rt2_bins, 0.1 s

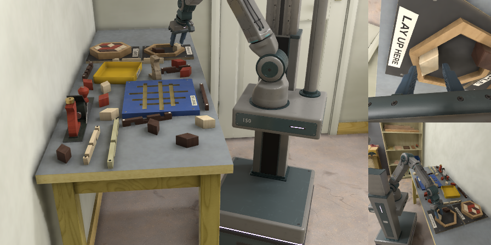R -223 -515 58, -25 -34 -91, 81 -58 0, 46. Base. Camera 1702 239 648, -84 -31 -45, -34 94 -2

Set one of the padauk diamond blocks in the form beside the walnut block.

0 137 125 135 128 128 132 149 128 128 128
